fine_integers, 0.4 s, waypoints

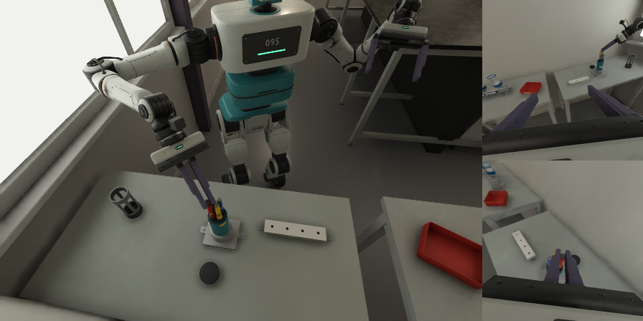R 561 -326 1001, 69 23 -68, 32 -95 1, 12. L 352 332 1113, 70 -57 -42, -62 -78 2, 128. Base. Camera 842 -303 1487, -61 15 -78, 29 96 -4
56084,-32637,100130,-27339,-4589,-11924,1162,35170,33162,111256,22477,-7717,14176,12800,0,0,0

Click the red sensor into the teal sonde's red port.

56078,-32648,100336,-27358,-4574,-11833,0,35241,33141,111287,22482,-7718,14170,12800,2,-7,1
